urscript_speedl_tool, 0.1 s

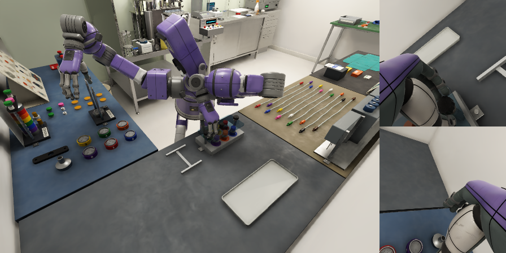R -406 365 658, 0 100 0, -6 0 -100, 96, tips 15 -12 123, 21 106 124, 4 106 125, -13 107 122. L 82 572 647, -1 100 0, -53 0 85, 33, tips 15 -23 124, 23 -71 125, 6 -71 125, -10 -40 66. Base. Camera 672, 1 64 77, 100 -1 0

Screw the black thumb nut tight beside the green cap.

speedl(in_tool([0.000, 0.000, 0.000, 0.00, 0.00, 0.00]), a=5) # right
rq_move(0) # right
set_thumb([0.000, 0.000, 0.000]) # right
set_index([0.000, 0.000, 0.000]) # right
set_middle([0.000, 0.000, 0.000]) # right
set_ring([0.000, 0.000, 0.000]) # right
speedl(in_tool([0.000, 0.000, 0.000, 0.01, -0.01, -2.05]), a=5) # left
rq_move(166) # left
set_thumb([0.000, 0.000, 0.000]) # left
set_index([0.000, 0.000, 0.000]) # left
set_middle([0.000, 0.000, 0.000]) # left
set_ring([0.000, 0.000, 0.000]) # left
set_base([0.000, 0.000, 0.00])
